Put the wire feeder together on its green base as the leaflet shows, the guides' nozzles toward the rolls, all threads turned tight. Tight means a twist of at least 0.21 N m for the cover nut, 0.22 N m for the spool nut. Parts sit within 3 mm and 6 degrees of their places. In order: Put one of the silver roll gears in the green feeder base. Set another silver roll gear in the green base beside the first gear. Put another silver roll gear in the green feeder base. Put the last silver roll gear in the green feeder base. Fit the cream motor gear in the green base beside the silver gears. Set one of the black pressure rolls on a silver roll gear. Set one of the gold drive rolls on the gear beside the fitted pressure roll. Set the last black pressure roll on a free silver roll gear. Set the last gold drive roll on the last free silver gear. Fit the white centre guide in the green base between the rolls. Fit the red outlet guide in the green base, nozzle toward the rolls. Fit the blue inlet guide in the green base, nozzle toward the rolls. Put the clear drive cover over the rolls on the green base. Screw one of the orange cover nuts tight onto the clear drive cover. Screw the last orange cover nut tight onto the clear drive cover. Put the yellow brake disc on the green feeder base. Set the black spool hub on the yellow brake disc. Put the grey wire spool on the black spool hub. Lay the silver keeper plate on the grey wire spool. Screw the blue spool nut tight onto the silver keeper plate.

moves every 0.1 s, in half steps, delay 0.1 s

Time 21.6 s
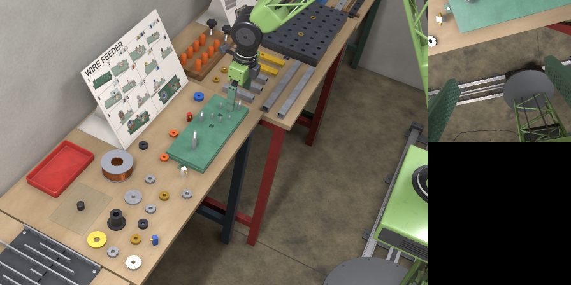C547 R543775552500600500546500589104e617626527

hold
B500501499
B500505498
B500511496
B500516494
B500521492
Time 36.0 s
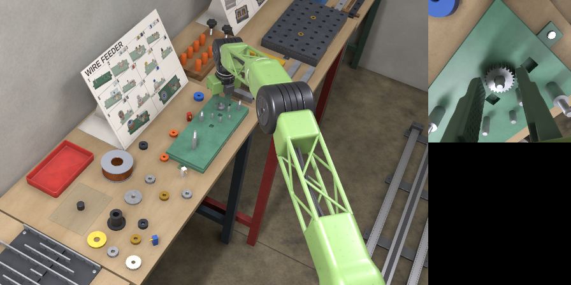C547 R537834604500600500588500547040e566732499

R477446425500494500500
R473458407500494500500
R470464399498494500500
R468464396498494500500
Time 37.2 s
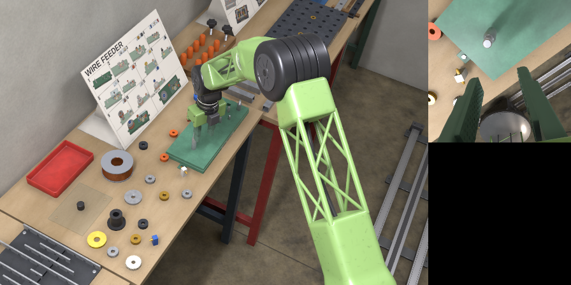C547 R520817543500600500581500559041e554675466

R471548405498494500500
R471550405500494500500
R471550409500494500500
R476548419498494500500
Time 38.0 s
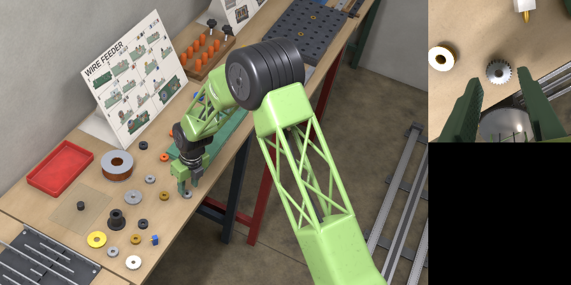C547 R510838510500600500576500565041e540675459

hold
hold
hold
hold
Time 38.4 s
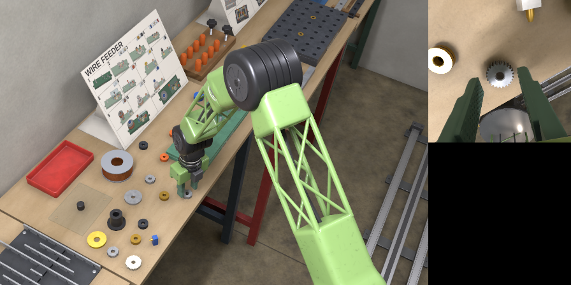C547 R510839510500600500576500565041e540676459

R500504502
R500510502
R502516500
R502518500
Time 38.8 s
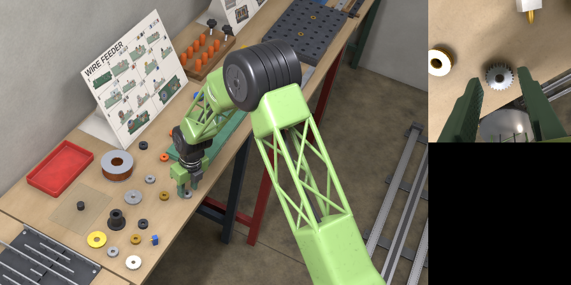C547 R510840510500600500576500565041e540677460

R500516500
R498510500
R500504500
R500502500
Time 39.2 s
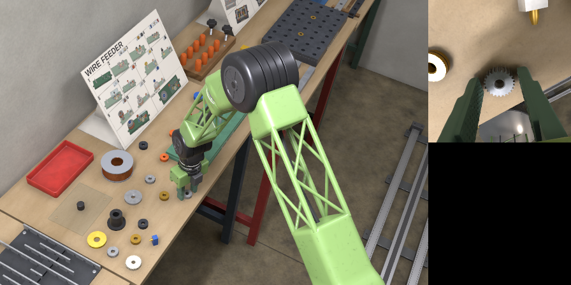C547 R510843510500600500576500565041e539679461

R500502500500500500476
hold
hold
hold
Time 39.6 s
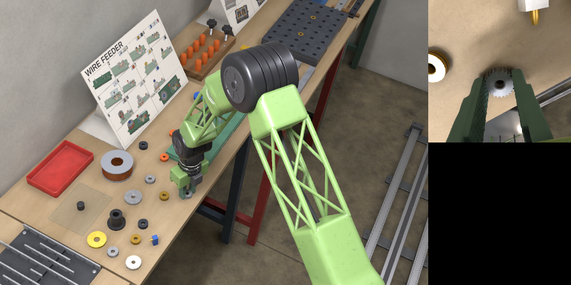C547 R510843510500600500576500565028e539679461

hold
hold
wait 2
R502482502
R505464511500498500500
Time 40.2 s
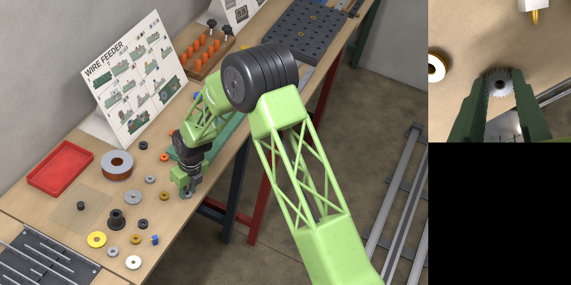C547 R510843510500600500576500565028e539679461

R514448538500496500500
R526444567500494500500
R534448586500492500500
R537460594500490500500
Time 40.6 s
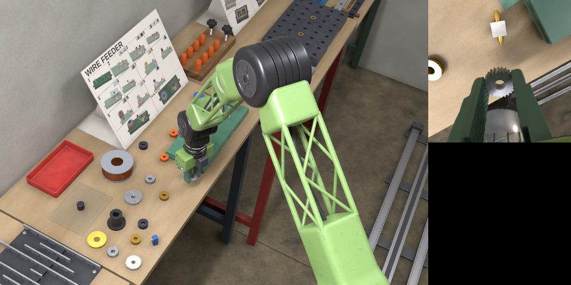C547 R514832520500600500574500567028e545675461

R538480600500490500500
R540492604502490500500
R542494607502490500500
R540496604502490500500
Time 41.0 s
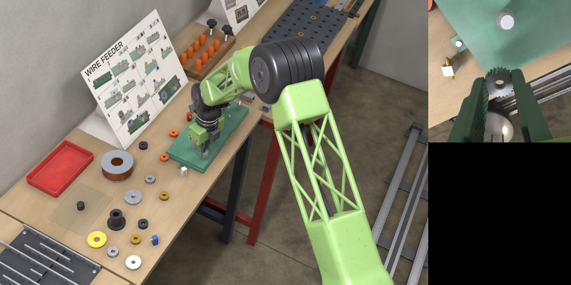C547 R522828543500600499568500573028e553679469

R540496604502490500500
R540496602502490500500
R542496605500490500500
R542496605500490500500
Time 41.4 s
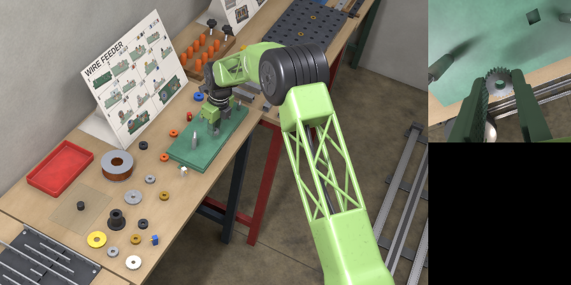C547 R531826566500600500562500578028e560690479

R540498604502492500500
R540498602502492500500
R538498600502490500500
R535504592502490500500
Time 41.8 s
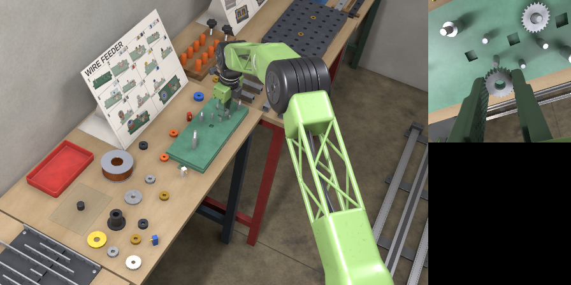C547 R540826589500600499557501582028e567706490

R524516563
R511530533502498500500
R503522512
R502508502
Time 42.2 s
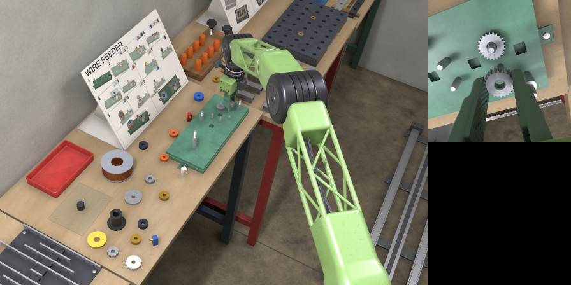C547 R544830601500600500553500585028e571722497

R500500500
hold
hold
hold
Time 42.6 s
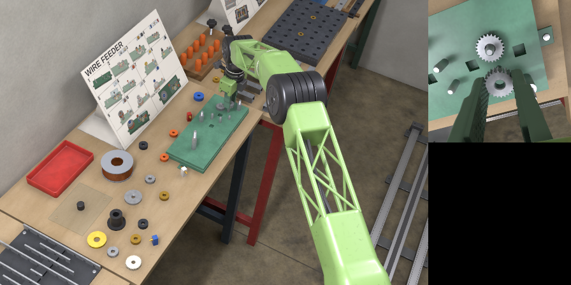C547 R544830601500600500553500585028e571723497

hold
R500502500
R500504498500498500500
R500508498
R500508500
R500510500
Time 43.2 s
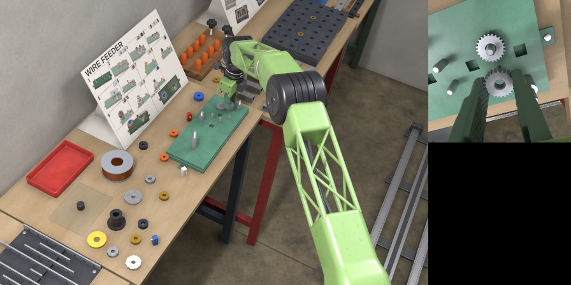C547 R544831601500600500553500585028e571723497

R500510500
R500510500
R500510500
R500510500
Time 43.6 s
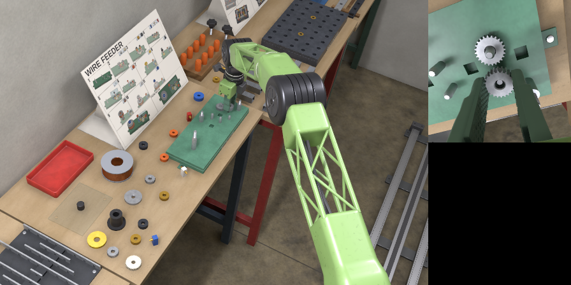C547 R544833601500600500553500585028e570724498

R500510500
R500510500
R500510500
R500510500
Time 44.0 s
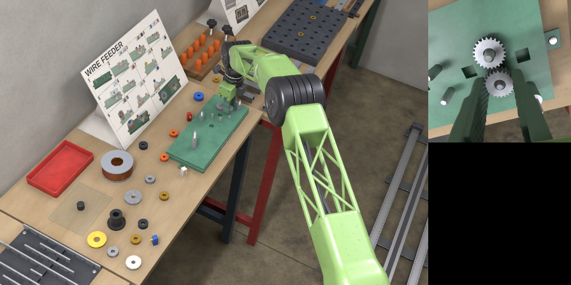C547 R544836601500600500553500585028e570726498

R500508500
R500506500
R500504500500500500510
R500502500500500500508
